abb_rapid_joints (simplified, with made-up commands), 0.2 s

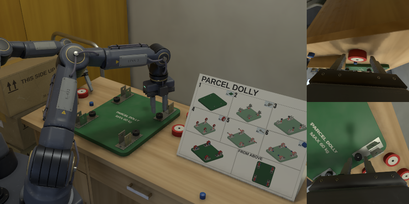R joints -39 65 -81 68 46 83 93, 578 -204 822, 0 0 -100, 87 -49 0, 36. L joints 27 58 34 54 -7 89 -109, 566 210 776, -23 -66 -72, 94 -33 0, 76. Torso joints 336. Base. Camera -411 -912 1550, 70 52 -50, 59 -81 -2
T_ROB_R: MoveAbsJ [-39.2,65.3,-81.4,67.9,46.2,82.5,93.2], v10, fine, tool0;
T_ROB_R: g_MoveTo 35.9;
T_ROB_L: MoveAbsJ [27.3,57.7,33.9,54.3,-7.3,89.2,-109.3], v10, fine, tool0;
T_ROB_L: g_MoveTo 76.0;
Set_torso [336.4];
Set_base [0.0,0.0,0.0];

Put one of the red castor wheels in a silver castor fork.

T_ROB_L: MoveAbsJ [27.4,57.8,33.8,54.6,-7.4,88.8,-109.5], v20, fine, tool0;
